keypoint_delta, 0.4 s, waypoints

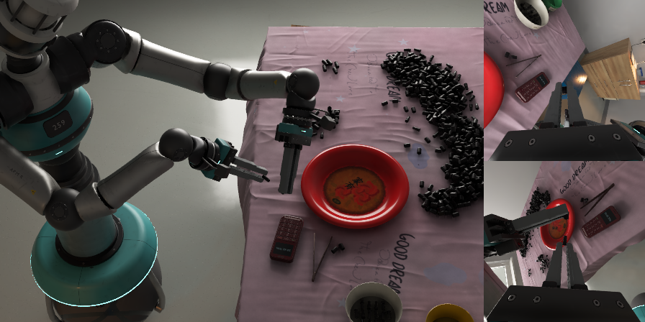R -47 1337 1090, 72 67 17, -54 70 -47, 8. L 10 1332 1045, -21 64 -74, -54 -70 -46, 9. Camera 1510, -5 76 65, 100 6 0

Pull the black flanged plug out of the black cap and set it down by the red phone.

R500516531491514486507494478 L561500517578565557565540561
